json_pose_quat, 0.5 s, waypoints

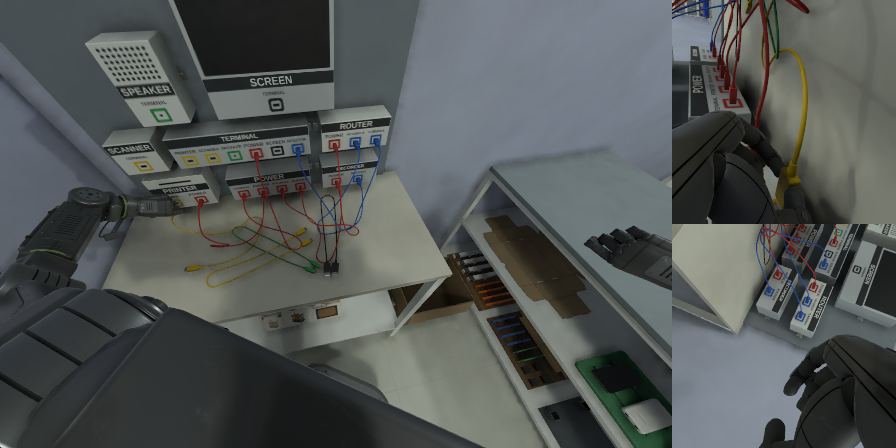R 503 -358 1118, 90 -8 -42, 9 100 0, 13, tips 15 22 90, 15 57 91, 6 36 62, -8 34 55, -18 33 50. L 384 681 911, 53 35 -77, -48 87 7, 6, tips 17 -26 91, 15 -51 92, 6 -38 52, -8 -37 47, -19 -35 43. Base. Head 21 52. Camera 123 28 1458, 57 21 -79, 35 -94 0
{"right": {"position": [0.503, -0.358, 1.118], "rotation": [0.538, 0.037, 0.842, -0.025], "gripper": 0.013, "thumb": [0.015, 0.022, 0.090], "index": [0.015, 0.057, 0.091], "middle": [0.006, 0.036, 0.062], "ring": [-0.008, 0.034, 0.055], "little": [-0.018, 0.033, 0.050]}, "left": {"position": [0.384, 0.681, 0.911], "rotation": [0.315, -0.224, 0.915, 0.115], "gripper": 0.006, "thumb": [0.017, -0.026, 0.091], "index": [0.015, -0.051, 0.092], "middle": [0.006, -0.038, 0.052], "ring": [-0.008, -0.037, 0.047], "little": [-0.019, -0.035, 0.043]}, "base": [0.000, 0.000, 0.000], "head": [0.358, 0.908]}

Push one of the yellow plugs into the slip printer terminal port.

{"right": {"position": [0.502, -0.359, 1.119], "thumb": [0.015, 0.021, 0.090], "little": [-0.018, 0.033, 0.049]}, "left": {"position": [0.385, 0.682, 0.912], "rotation": [0.315, -0.216, 0.917, 0.116], "gripper": 0.000, "thumb": [0.016, -0.038, 0.084], "index": [0.018, -0.039, 0.085], "middle": [0.006, -0.038, 0.051], "ring": [-0.008, -0.037, 0.046], "little": [-0.019, -0.035, 0.042]}}
